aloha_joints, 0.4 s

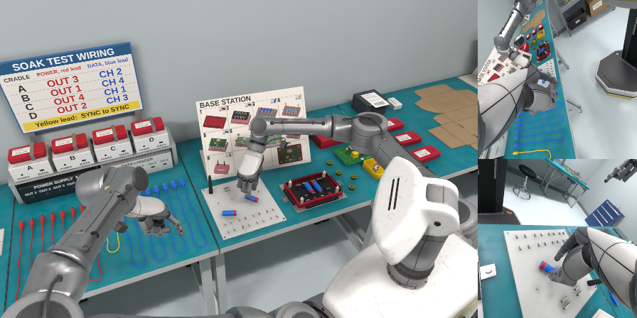R joints 81 40 -74 74 125 -75 -76, 666 -81 51, 0 0 -100, -49 87 0, 13, tips 15 30 134, 17 71 136, 7 47 80, -11 43 71. L joints 114 91 -103 118 134 -63 -49, 512 322 231, 0 14 -99, -6 99 14, 0, tips 27 -85 102, 31 -119 131, 6 -44 70, -11 -41 63. Torso joints 626. Base. Camera -113 455 998, 65 -40 -65, -54 -84 -1
[1.993, 1.591, -1.803, 2.054, 2.335, -1.102, -0.858, 0.00, 0.027, -0.085, 0.102, 0.031, -0.119, 0.131, 0.006, -0.044, 0.070, -0.011, -0.041, 0.063, 1.406, 0.694, -1.291, 1.288, 2.182, -1.307, -1.332, 0.12, 0.015, 0.030, 0.134, 0.017, 0.071, 0.136, 0.007, 0.047, 0.080, -0.011, 0.043, 0.071, 0.626, 0.000, 0.000, 0.000]

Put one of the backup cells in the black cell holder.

[1.994, 1.591, -1.802, 2.054, 2.335, -1.103, -0.857, 0.00, 0.027, -0.085, 0.103, 0.031, -0.119, 0.131, 0.006, -0.043, 0.070, -0.010, -0.040, 0.064, 1.389, 0.674, -1.321, 1.262, 2.185, -1.288, -1.376, 0.12, 0.015, 0.029, 0.134, 0.017, 0.071, 0.135, 0.006, 0.047, 0.080, -0.011, 0.044, 0.071, 0.626, 0.000, 0.000, 0.000]
